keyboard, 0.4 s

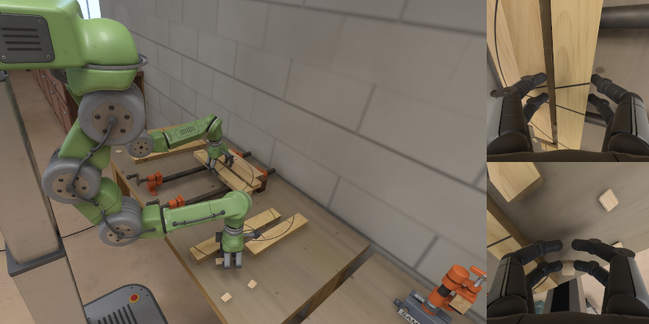R 47 761 601, 0 100 0, 19 0 -98, 11, tips 18 -14 130, 18 13 130, -18 16 131, -18 -16 131. L -18 717 1107, 22 96 18, -74 29 -61, 66, tips 18 42 146, 18 -41 147, -18 -41 146, -18 42 146. Base. Camera 807, 7 52 85, 99 -13 0

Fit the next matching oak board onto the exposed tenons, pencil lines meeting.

R> middle 0 -1 -1 ring 0 1 0 L> d10 r1 w10 x2 index 0 2 0 middle 0 2 0
